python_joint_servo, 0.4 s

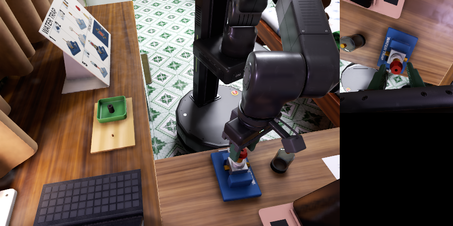R joints 33 50 55 0 76 142, 553 -402 881, 0 0 -100, 8 -100 0, 41. Torso joints 347. Camera 730 -655 1335, -61 26 -75, 45 89 -6
arm.servo_j([0.581, 0.867, 0.956, 0.000, 1.318, 2.475])
arm.gripper.move(0.041)
torso.move(0.347)

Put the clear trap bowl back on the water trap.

arm.servo_j([0.549, 0.824, 0.951, 0.000, 1.368, 2.048])
arm.gripper.move(0.064)
